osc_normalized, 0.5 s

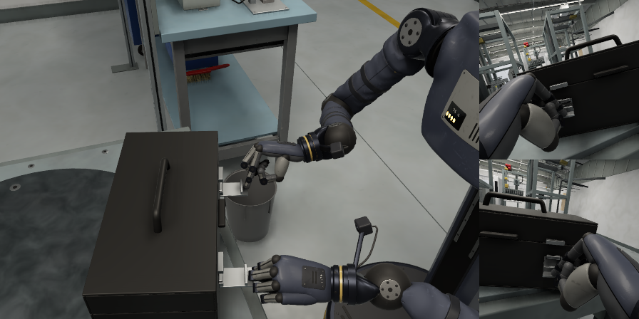R 523 -127 94, 70 23 -68, 68 -51 52, 0, tips 21 44 80, 17 48 125, 6 43 74, -10 40 66, -22 38 60. L 589 94 94, 54 -53 -65, -75 4 -66, 0, tips 22 -44 80, 17 -48 124, 6 -44 74, -10 -40 66, -22 -38 60. Camera 758 515 754, -24 -72 -65, -95 32 0

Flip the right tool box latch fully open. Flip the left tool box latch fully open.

[-0.010, 0.004, 0.043, 0.000, 0.000, 0.000, 1.00, 0.000, 0.000, 0.000, -0.002, 0.020, 0.005, 0.000, 0.000, 0.000, 0.000, 0.000, 0.000, 0.000, 0.000, 0.000, -0.014, 0.002, 0.044, 0.000, 0.000, 0.000, 1.00, 0.000, 0.000, 0.000, 0.000, -0.001, 0.000, 0.000, 0.000, 0.000, 0.000, 0.000, 0.000, 0.000, 0.000, 0.000]
